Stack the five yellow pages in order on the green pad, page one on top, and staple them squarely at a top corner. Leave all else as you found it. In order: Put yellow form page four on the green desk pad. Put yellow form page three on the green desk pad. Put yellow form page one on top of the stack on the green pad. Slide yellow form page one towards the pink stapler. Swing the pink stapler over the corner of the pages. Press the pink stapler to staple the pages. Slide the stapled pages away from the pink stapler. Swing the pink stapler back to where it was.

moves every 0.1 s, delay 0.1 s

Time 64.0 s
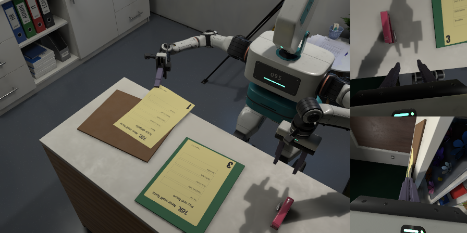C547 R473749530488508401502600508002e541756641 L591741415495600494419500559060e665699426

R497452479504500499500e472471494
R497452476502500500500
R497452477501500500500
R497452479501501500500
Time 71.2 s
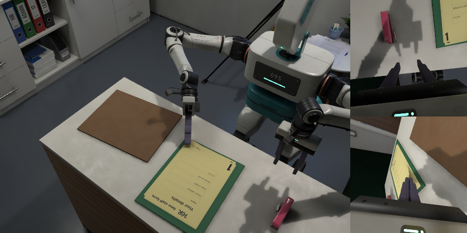C547 R506751448496550413502587550002e493716580 L591742415495600494419500559060e665699426

R500500500
hold
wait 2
R500501505e501496504
R500501509500499500500e501498509
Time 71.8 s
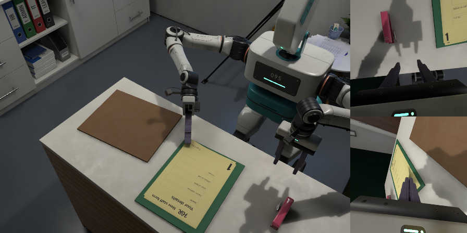C547 R507751448496550414502586550002e493716580 L591742415495600494419500559060e665699426

R500500507
hold
hold
hold
R500500500500500500510
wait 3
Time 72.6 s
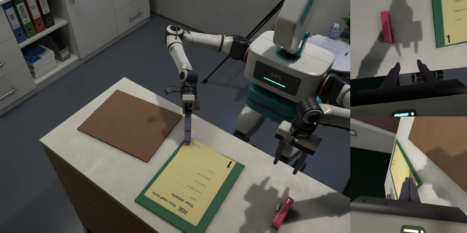C547 R507751451497550413502587550002e493716583 L591742415495600494419500559060e665699426

hold
hold
R500499503
R501499520
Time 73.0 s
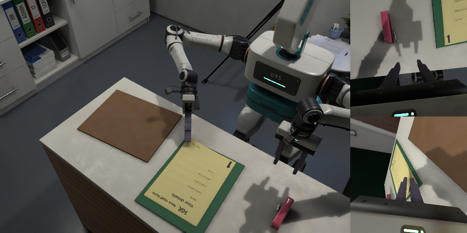C547 R507751451497550414502587550012e493716583 L591742415495600494419500559060e665699426

R502495535
R501479530
R501463516500500500540
R502455508501500500540e504484504
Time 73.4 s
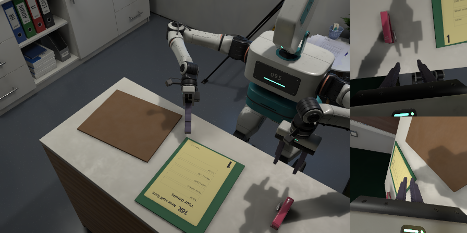C547 R507747462497550413502587550012e495717594 L591741415495600494419500559060e665699426

R501456505501500500540
R501472503500500500540
R500491501500500500540
R500499500500500500540
